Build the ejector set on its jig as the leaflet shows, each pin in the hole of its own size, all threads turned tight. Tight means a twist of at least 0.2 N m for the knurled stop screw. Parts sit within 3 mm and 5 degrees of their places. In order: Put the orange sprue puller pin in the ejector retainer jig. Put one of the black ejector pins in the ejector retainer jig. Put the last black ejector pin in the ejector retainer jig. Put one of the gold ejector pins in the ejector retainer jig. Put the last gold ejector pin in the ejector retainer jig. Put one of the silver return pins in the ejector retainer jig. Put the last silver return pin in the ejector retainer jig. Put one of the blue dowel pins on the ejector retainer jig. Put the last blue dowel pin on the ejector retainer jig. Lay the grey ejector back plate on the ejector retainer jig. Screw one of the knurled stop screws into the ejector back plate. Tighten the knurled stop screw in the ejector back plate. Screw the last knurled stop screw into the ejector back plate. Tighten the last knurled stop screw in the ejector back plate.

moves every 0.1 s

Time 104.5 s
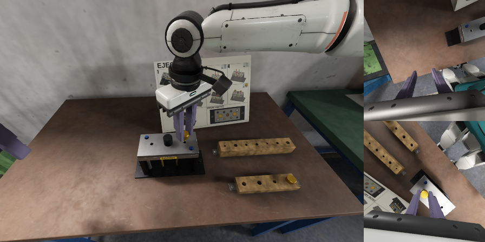C545 R503586319500600500424500435026e574511296 L412565290501600500600500491050e365528239

hold
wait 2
L500500500
hold
hold
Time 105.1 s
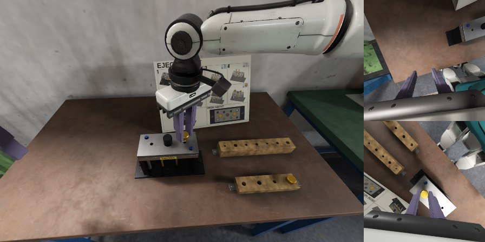C545 R503586319500600500424500435026e574512297 L412565290500600500600500491050e365527239

R500505501
R501511501
R501512500
R500508500
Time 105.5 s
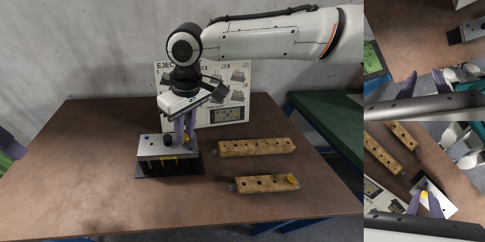C545 R503590320500600500424500435026e574513297 L412565290500600500600500491050e365527239

R500504500
hold
hold
R500500501500522500500e499496499
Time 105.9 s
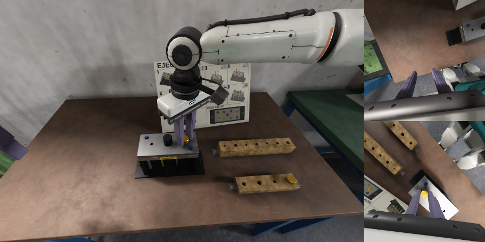C545 R503591320500600500424500435026e574514297 L412565290500600500600500491050e365527239

R500500501500544500500
R500500501500551500500e498490497
R501500501500552500500
R501500501500552500500e498488496
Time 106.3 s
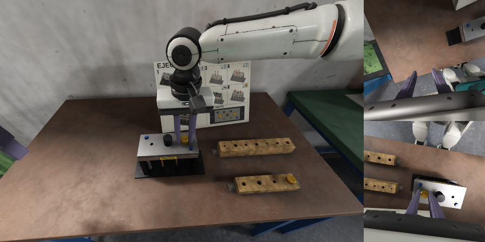C545 R503591320500600500400500502026e573511297 L412565290500600500600500491050e365528239

R501500501500552500500
R501500501500552500500e496489496
R501500501501552500500
R501500501501552500500e495488495
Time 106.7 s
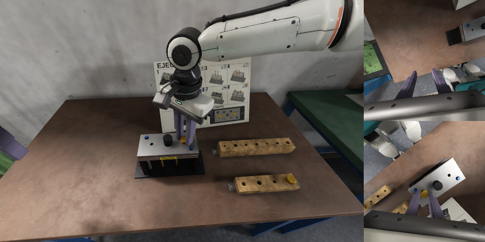C545 R503591320500600500431500572026e572506295 L412565290500600500600500491050e365528239

R501500501500552500500
R501500501500552500500e493487495
R501500501500552500500
R501499501500552499500e493486493
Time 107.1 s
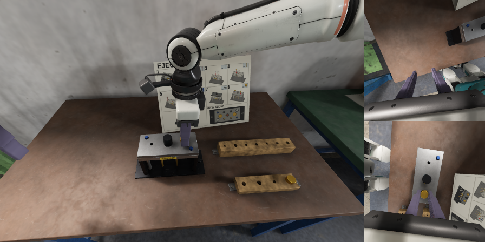C545 R503592320499600500503500600026e569501293 L412565290500600500600500491050e365528239

R501499501500552499500
R501499501500552499500e490486492
R501499501500552500500
R501499501500552500500
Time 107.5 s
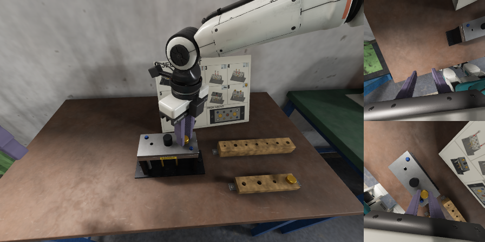C545 R503591320500600500573500568026e566495290 L412565290500600500600500491050e366527239

R501499501500552500500
R501499501500552500500e499499500
R501499501500552500500
R501499501500552500500e500500500
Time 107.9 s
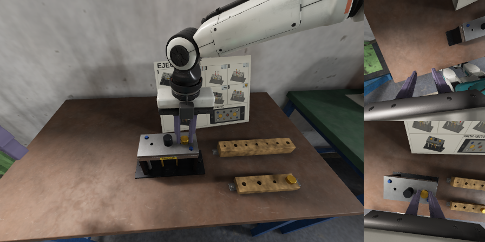C545 R503592319500600500600500495026e564493288 L412565290500600500600500491050e365527239

R501499501500552500500e501501501
R501499501500552500500e499499499
R501499501500552500500e499500500
R501499501500552500500e501502501
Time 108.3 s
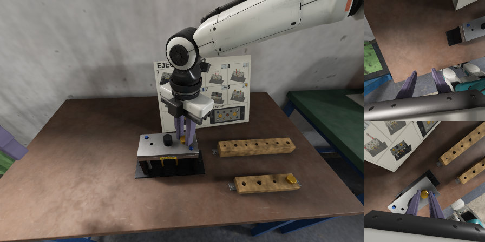C545 R503591320500600500573500432026e564493288 L412565290500600500600500491050e365527239

R501499501500552500500e499499500
R500499501500552500500
R500499501500549500500
R501499501500530500500
